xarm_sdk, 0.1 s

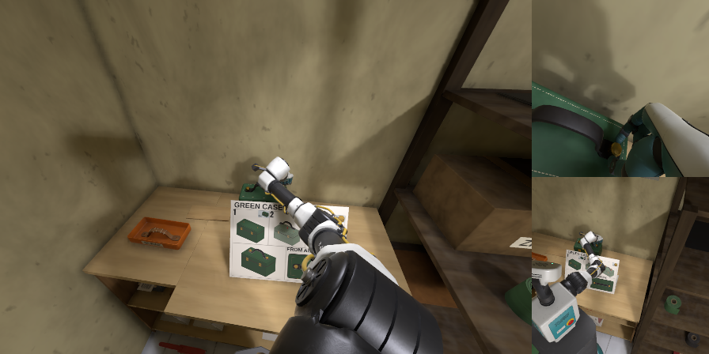R 412 -709 945, -1 -1 -100, 30 -95 1, 11, tips 15 29 124, 16 64 125, 6 45 63, -10 42 56, -22 42 51. Base. Head -54 37. Camera 42 -78 1568, 46 -65 -60, -81 -58 0
arm.set_servo_cartesian([411.7, -709.4, 945.1, 179.7, 0.4, 17.7])
arm.set_gripper_position(95)
arm.move_thumb(14.5, 28.6, 124.0)
arm.move_index(16.1, 63.8, 124.6)
arm.move_middle(6.3, 45.0, 63.1)
arm.move_ring(-10.1, 41.7, 56.1)
arm.move_little(-21.9, 41.8, 50.7)
base.move(0.0, 0.0, 0.0)
head.move(-54.5, 36.7)

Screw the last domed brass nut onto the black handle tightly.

arm.set_servo_cartesian([411.6, -708.6, 945.5, 179.8, 0.1, 42.9])
arm.set_gripper_position(110)
arm.move_thumb(14.5, 26.7, 124.0)
arm.move_index(16.2, 63.6, 124.6)
arm.move_middle(6.3, 45.0, 65.1)
arm.move_ring(-10.1, 41.7, 57.1)
arm.move_little(-21.4, 41.4, 51.0)
base.move(0.0, 0.1, 0.0)
